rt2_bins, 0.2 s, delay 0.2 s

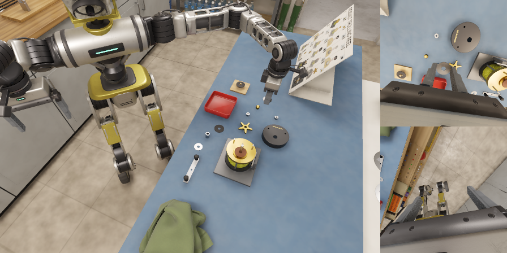R 344 -211 309, 0 0 -100, 0 -100 0, 110. L 380 523 145, 0 0 -100, 70 -71 0, 33. Base. Camera 862 25 793, -57 21 -79, 36 93 -2

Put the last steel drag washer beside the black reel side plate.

0 128 128 128 128 128 128 0 128 128 91 128 128 128 187 128 128 128
